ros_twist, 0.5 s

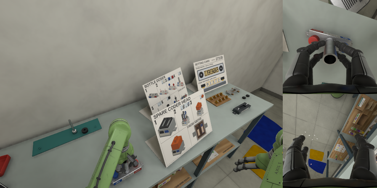R 402 -467 969, 0 0 -100, 57 82 0, 126, tips 18 -74 147, 18 74 147, -18 74 147, -18 -74 147. L 431 106 942, 0 0 -100, -73 69 0, 22, tips 19 18 147, 18 -19 147, -18 -19 146, -18 19 147. Base. Head 4 36. Camera 120 5 1593, 81 6 -59, 7 -100 0

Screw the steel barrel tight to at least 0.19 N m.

right_twist: {linear: {x: 0.000, y: 0.000, z: 0.000}, angular: {x: 0.00, y: 0.00, z: 0.00}}
right_gripper: {position: 0.126}
right_thumb: {thumb_x: 0.000, thumb_y: 0.000, thumb_z: 0.000}
right_index: {index_x: 0.000, index_y: 0.000, index_z: 0.000}
right_middle: {middle_x: 0.000, middle_y: 0.000, middle_z: 0.000}
right_ring: {ring_x: 0.000, ring_y: 0.000, ring_z: 0.000}
left_twist: {linear: {x: 0.000, y: 0.000, z: 0.001}, angular: {x: 0.01, y: 0.01, z: 1.97}}
left_gripper: {position: 0.022}
left_thumb: {thumb_x: 0.000, thumb_y: 0.000, thumb_z: 0.000}
left_index: {index_x: 0.000, index_y: 0.000, index_z: 0.000}
left_middle: {middle_x: 0.000, middle_y: 0.000, middle_z: 0.000}
left_ring: {ring_x: 0.000, ring_y: 0.000, ring_z: 0.000}
cmd_vel: {linear: {x: 0.000, y: 0.000}, angular: {z: 0.000}}
head: {pan: 0.00, tilt: 0.00}
